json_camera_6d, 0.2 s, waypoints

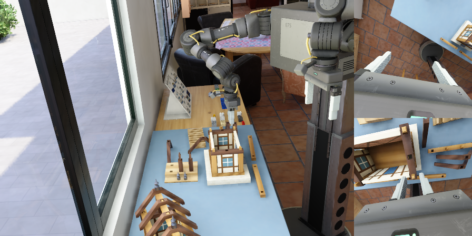R 271 8 1728, 9 90 42, -5 -42 91, 34. L 418 -32 1009, 10 90 43, -21 -40 89, 110. Base. Camera 978, -10 -90 -42
{"right": {"position": [0.271, 0.008, 1.728], "rotation": [-0.995, 0.104, -0.002, -0.045, -0.415, 0.909], "gripper": 0.034}, "left": {"position": [0.418, -0.032, 1.009], "rotation": [-0.973, 0.176, -0.151, -0.211, -0.400, 0.892], "gripper": 0.110}, "base": [0.000, 0.000, 0.000]}

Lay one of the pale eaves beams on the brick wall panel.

{"right": {"position": [0.280, -0.004, 1.728], "rotation": [-0.977, 0.168, -0.134, -0.192, -0.400, 0.896], "gripper": 0.034}, "left": {"position": [0.418, -0.033, 1.010], "rotation": [-0.971, 0.181, -0.157, -0.218, -0.399, 0.890], "gripper": 0.110}, "base": [0.000, 0.000, 0.000]}
